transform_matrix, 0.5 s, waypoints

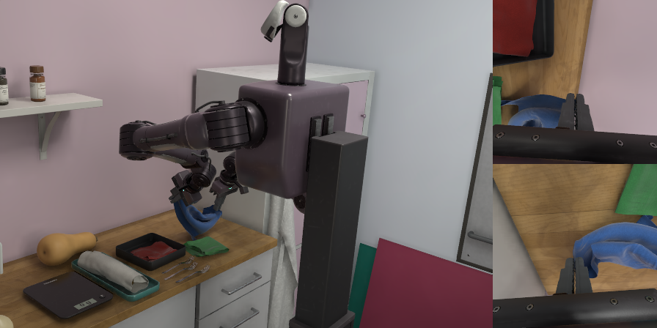R 542 -285 981, 36 -1 -93, -2 100 -2, 2. L 560 -73 1059, 77 -10 -64, 64 4 77, 2. Base. Camera -739 1156 1708, 60 -75 -27, -77 -64 6
right matrix: -0.932 -0.018 0.362 0.542 -0.023 1.000 -0.012 -0.285 -0.362 -0.019 -0.932 0.981; gripper: 0.002
left matrix: 0.051 0.640 0.766 0.560 0.995 0.036 -0.096 -0.073 -0.089 0.767 -0.635 1.059; gripper: 0.002
base: 0.000 0.000 0.000

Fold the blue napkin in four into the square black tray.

right matrix: -0.915 0.003 0.403 0.551 -0.013 0.999 -0.038 -0.278 -0.403 -0.041 -0.914 1.002; gripper: 0.003
left matrix: 0.051 0.640 0.767 0.569 0.995 0.034 -0.095 -0.041 -0.087 0.768 -0.635 1.038; gripper: 0.003
